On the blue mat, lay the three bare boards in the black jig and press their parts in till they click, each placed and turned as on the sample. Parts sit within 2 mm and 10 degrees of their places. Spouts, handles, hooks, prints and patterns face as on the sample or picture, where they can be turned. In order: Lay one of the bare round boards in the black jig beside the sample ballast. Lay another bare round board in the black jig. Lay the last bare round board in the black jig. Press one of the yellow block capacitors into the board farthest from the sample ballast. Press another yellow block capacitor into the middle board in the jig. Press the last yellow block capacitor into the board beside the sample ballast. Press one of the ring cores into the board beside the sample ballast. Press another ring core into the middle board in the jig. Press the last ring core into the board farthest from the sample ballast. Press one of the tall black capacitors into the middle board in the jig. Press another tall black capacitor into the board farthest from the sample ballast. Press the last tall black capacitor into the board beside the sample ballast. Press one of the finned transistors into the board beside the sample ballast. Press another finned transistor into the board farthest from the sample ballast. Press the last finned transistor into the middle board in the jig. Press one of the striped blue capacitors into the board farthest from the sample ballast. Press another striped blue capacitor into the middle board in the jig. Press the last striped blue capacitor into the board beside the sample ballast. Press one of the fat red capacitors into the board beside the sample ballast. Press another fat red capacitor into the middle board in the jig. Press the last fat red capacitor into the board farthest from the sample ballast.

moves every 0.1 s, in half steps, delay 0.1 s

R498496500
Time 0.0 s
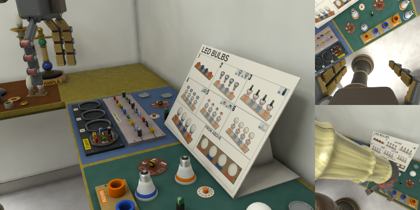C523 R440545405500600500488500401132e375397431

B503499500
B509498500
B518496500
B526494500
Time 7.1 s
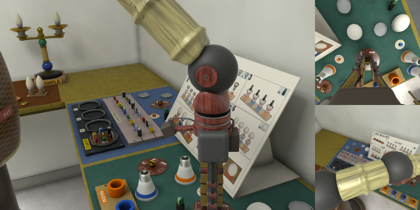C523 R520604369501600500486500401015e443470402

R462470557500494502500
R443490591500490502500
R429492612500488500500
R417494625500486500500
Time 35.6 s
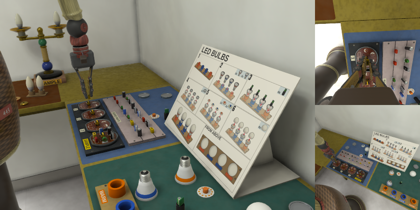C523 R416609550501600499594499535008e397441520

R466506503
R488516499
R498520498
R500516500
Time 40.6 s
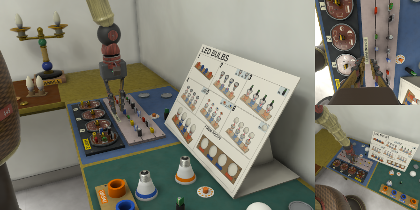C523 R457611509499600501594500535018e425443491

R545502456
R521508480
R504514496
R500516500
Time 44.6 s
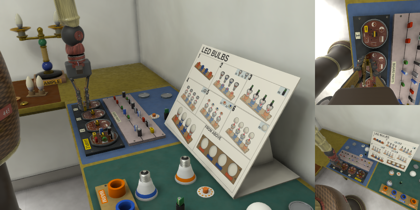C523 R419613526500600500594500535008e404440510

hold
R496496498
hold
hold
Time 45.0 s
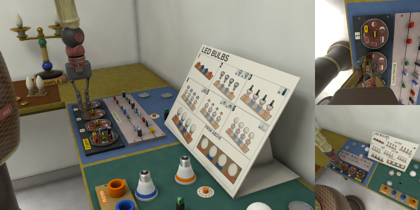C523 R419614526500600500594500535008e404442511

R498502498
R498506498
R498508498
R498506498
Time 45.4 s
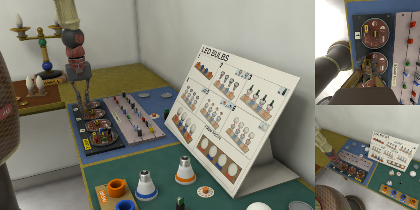C523 R419615526500600500594500535008e405443511

R498508498
R498508498
R498508498
R498508498
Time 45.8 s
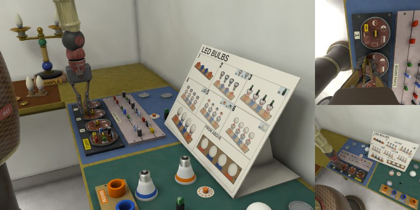C523 R419617526500600500594500535008e405444511

hold
hold
R498502498502500500510
R498498498502500500506
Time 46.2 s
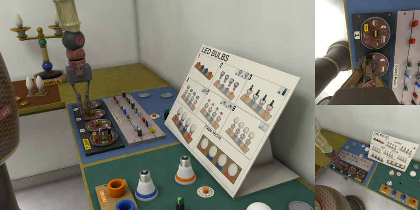C523 R419617526500600500594500535008e405445512

R498496498
R498496498500500498500
hold
hold
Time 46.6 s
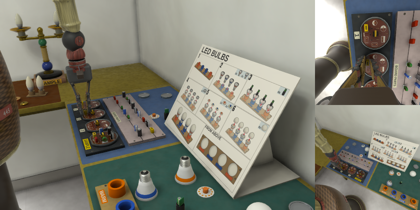C523 R419617526500600500594500535014e405444511

hold
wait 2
R500484500
R500472498
R502466498
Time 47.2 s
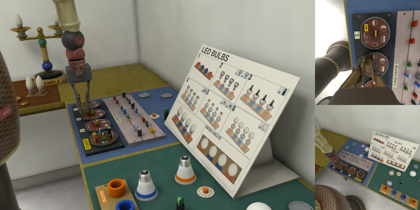C523 R419616526500600500594500535014e405444511

R503472492500500500504
R527482480
R555492462
R589498439
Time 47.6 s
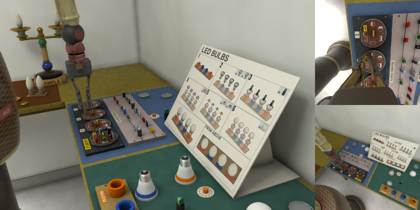C523 R421611525500600500594500535014e405439508

R612498425500498500500
R622496416
R626496416
R624496414498498498500
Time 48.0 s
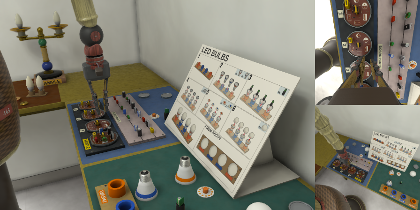C523 R442611511500600501593500536018e419440495

R624496416
R624496416498498498500
R622496418
R611494425
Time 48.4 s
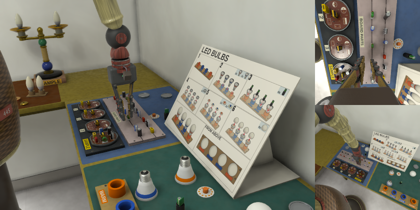C523 R467611495499600500593501537018e431444480

R590496439
R555500462
R525506482498498498500
R506512496
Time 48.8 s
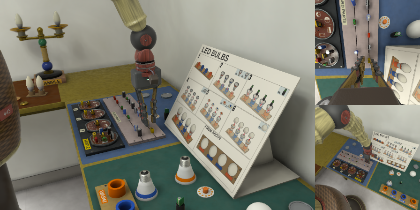C523 R486611482499600500593501537018e438449470

R500516500
R496512500
R500502498
hold
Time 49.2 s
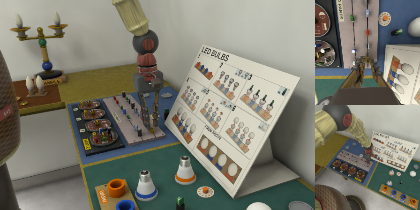C523 R487615482500600500593501538018e439452470

R498496498
hold
hold
R498502500
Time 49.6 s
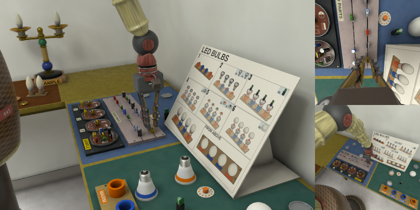C523 R487615482500600500593500538018e439452470

R498510500502502500500
R496514500
R496512500500502500482
R498506500
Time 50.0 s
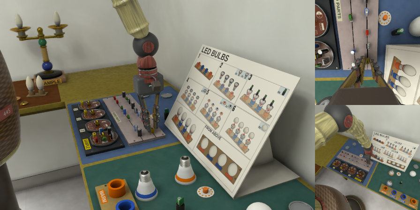C523 R487617482500600500593500537018e440454470

R498502498
R498500498
hold
hold
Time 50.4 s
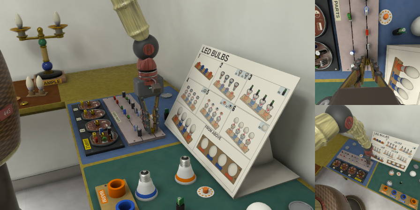C523 R487618482500600500593500537014e440455470

Re510502501
hold
hold
R498496498
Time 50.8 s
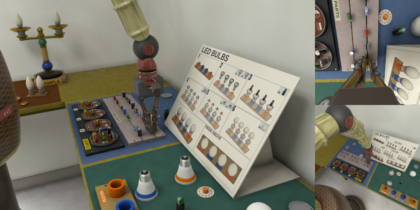C523 R487619482500600500593500537009e440455470

hold
hold
R498486498
R496472498
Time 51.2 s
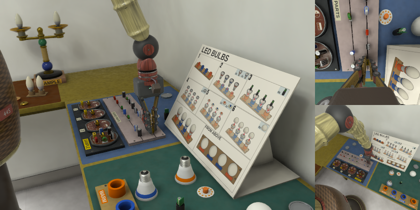C523 R487618482500600500593500537008e440455470

R492454501
R480448504
R451460514
R418480523
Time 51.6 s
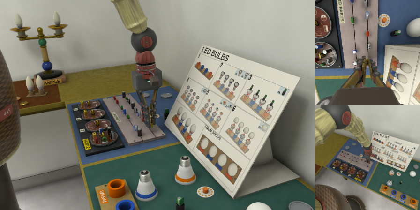C523 R486611483500600500593500536008e438448470

R386496533
R371496540
R361498541500502500500
R361498541
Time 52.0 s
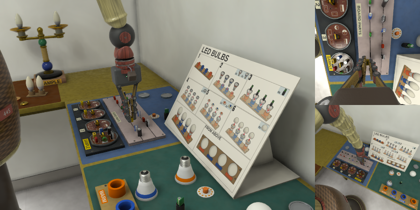C523 R465609489500600499593500537008e430441477

R363498539502502502500
R371498538
R396498528
R425500520
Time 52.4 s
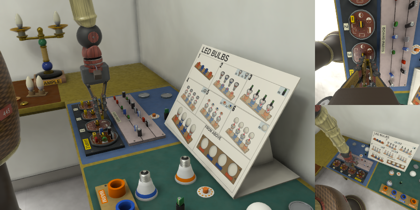C523 R438609497501600500594499535008e420437487

R461506511
R484514503
R498518500
R498518498
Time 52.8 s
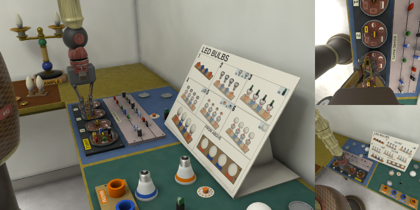C523 R428611500500600500594500535008e416438492

R498510498
hold
Re498504500
hold
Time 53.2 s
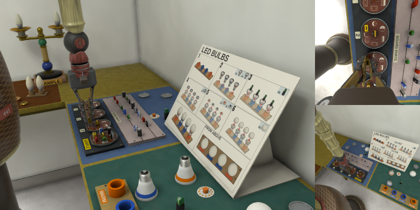C523 R428614500500600500594500535008e417441493

R498498498500502500500
hold
hold
hold
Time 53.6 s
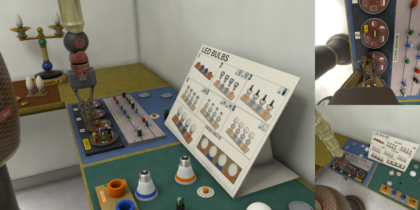C523 R428614500500600500594500534008e417441493

R498500498
R498506498500502500500
R498508498
R498508498
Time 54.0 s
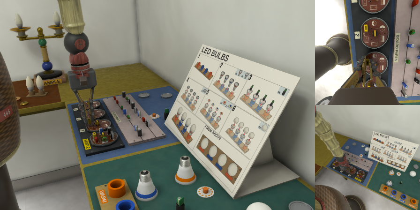C523 R428615500500600500594500534008e417442493

R498508498
R496508498
R496508498
R496508498
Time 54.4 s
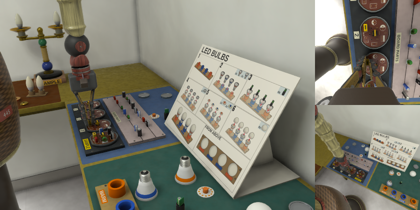C523 R428617500500600500594500534008e418443493

hold
hold
R498502498500500500510
R498496498500500500506
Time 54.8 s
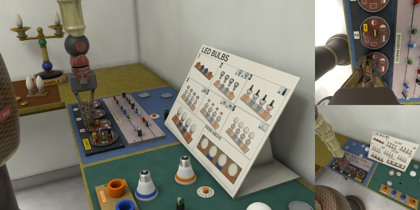C523 R428617500500600500594500534008e418444494

hold
R498496498
hold
hold
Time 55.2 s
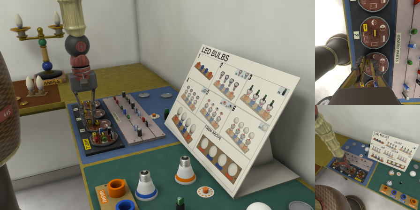C523 R428617500500600500594501534018e418443493

hold
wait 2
R498486498
R498476498
R500470500
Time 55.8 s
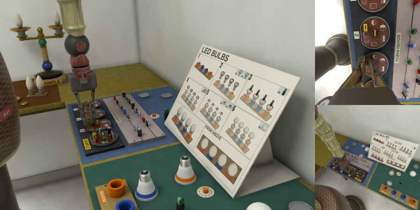C523 R428616500500600500594501534014e418443493

R502472500500500500503
R518480505
R537492509
R570498519500498500500
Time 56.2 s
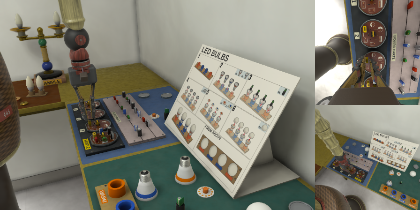C523 R430611501500600500594500534014e416438492

R598498526
R617496531500498498500
R615496531500498498500
R596494527500496498500
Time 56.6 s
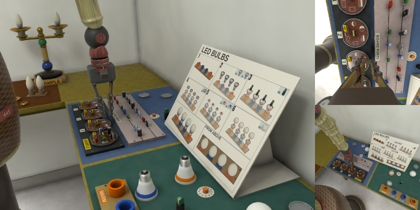C523 R448612506500600500594501535017e422442491

R570494519
R537498509
R514500503
R500506500
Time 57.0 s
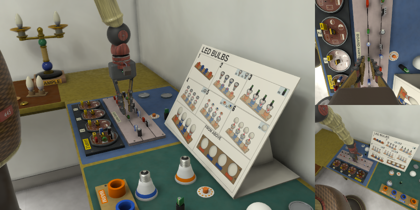C523 R464612510500600499593501536017e426445490

R498508500
R498508498
R500502498502500500500
hold
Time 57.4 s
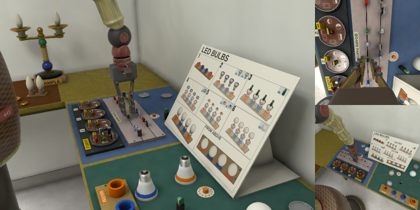C523 R464613510500600499593500536017e427447491

hold
hold
hold
R498504498500506500500
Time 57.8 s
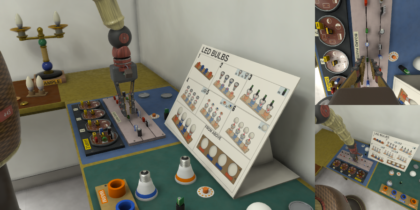C523 R464614510500600500593500536017e427447490

R498512498500510500500
R496518498
R498516498500502500483
R498512498
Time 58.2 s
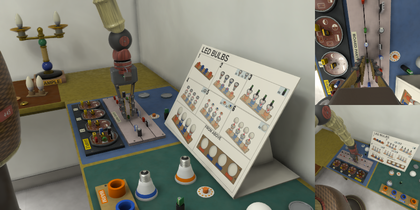C523 R464617510500600500595500532017e428450491

R498506498
hold
hold
hold
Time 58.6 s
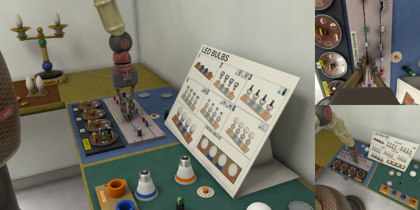C523 R464619510500600500595500532008e429452491

hold
hold
hold
R498486498
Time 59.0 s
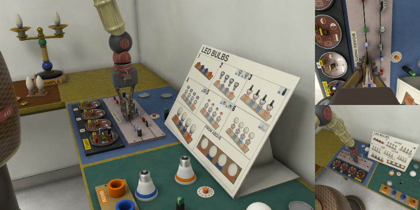C523 R464618510500600500595500532007e429452491

R498476498
R496466496500504500500
R489466493500512500500
R479476484500532500500
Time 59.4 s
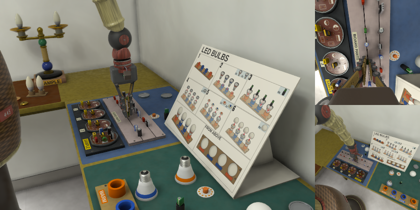C523 R464614510500600500595500531007e428449491

R466488475500556500500
R451498462500582500500
R442496454500600500500
R434498449500608500500
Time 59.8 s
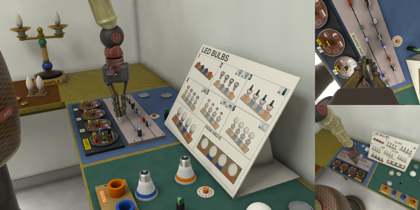C523 R456612505500600500599500487007e426444489

R434496449500610500500
R436498451500608502500
R442498456500600502500
R455498465500576502500
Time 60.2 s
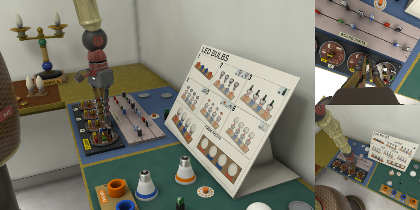C523 R444612495500600500563500423007e423441485

R468498476500552500500
R483496487500528500500
R494498494
R498502498
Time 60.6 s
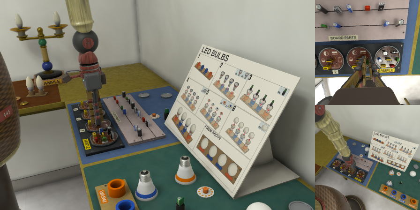C523 R438612491500600500535500406007e422440483

R498508498
hold
hold
Re482506495
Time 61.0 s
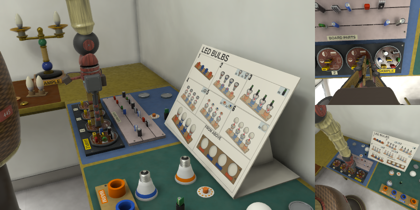C523 R438614491500600500535500406007e423441483

Re482510495
hold
hold
hold
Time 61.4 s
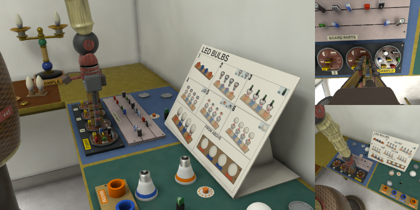C523 R438614491500600500535500406007e421441482

R500502500500502500500
R500508500
R498510500
R498508498
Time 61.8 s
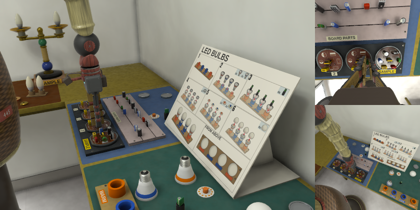C523 R439615491499600500534500406007e422442483

R498506498
R498508498
R498508498
R498508498
